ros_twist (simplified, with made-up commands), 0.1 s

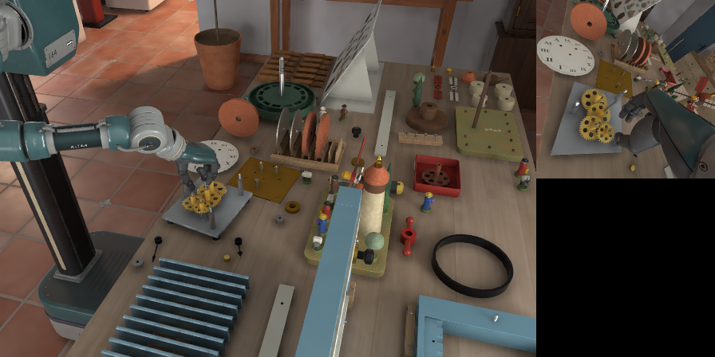R 564 -207 938, 1 0 -100, 57 82 0, 25, tips 15 27 125, 24 67 125, 6 67 126, -10 41 66, -22 39 59. Base. Camera 952 -994 1622, -21 76 -62, 97 25 -2

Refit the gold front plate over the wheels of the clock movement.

twist: {linear: {x: 0.002, y: -0.002, z: 0.050}, angular: {x: 0.00, y: 0.00, z: 0.00}}
gripper: {position: 0.025}
thumb: {thumb_x: 0.000, thumb_y: 0.000, thumb_z: 0.000}
index: {index_x: 0.000, index_y: 0.000, index_z: 0.000}
middle: {middle_x: 0.000, middle_y: 0.000, middle_z: 0.000}
ring: {ring_x: 0.000, ring_y: 0.000, ring_z: 0.000}
little: {little_x: 0.000, little_y: 0.000, little_z: 0.000}
cmd_vel: {linear: {x: 0.000, y: 0.000}, angular: {z: 0.00}}
